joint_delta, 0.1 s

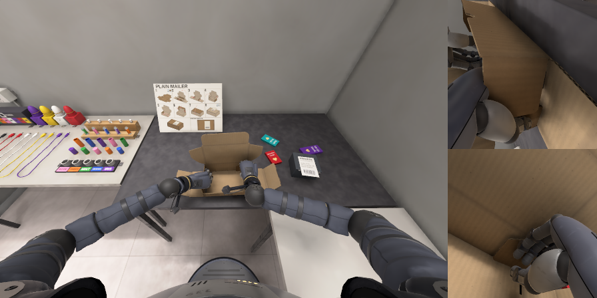R joints 35 34 -77 105 -24 -67 87, 539 -92 55, 47 1 -88, 88 2 47, 9, tips 15 35 124, 21 59 125, 4 58 124, -12 60 122, -28 62 109. L joints 25 41 -60 102 36 -23 -59, 519 90 28, 77 -4 -63, 9 99 5, 0, tips 11 -37 124, 21 -49 125, 5 -49 124, -12 -47 121, -27 -49 110. Torso joints 812. Base. Head 0 48. Camera 125 -1 672, 67 0 -74, 0 -100 0

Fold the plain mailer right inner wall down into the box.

R492485494468432519534501t500500500i500500500m500502501l500500500 L505498485479512517487500t507465483i498520490m500507496r501503499l500500500
